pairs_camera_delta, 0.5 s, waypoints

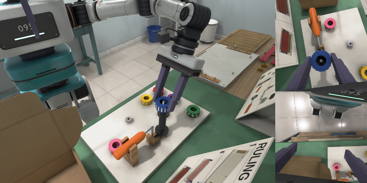R -358 -146 478, 5 77 63, 84 -38 39, 128. L 83 36 541, -25 88 40, -63 -46 63, 53. Base. Camera 549, -5 -78 -63

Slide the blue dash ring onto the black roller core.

R: position x=+0 y=+0 z=+0 | L: position x=+4 y=+57 z=+46 rotation rx=+0.2 ry=+0.0 rz=+0.1 grip=-10
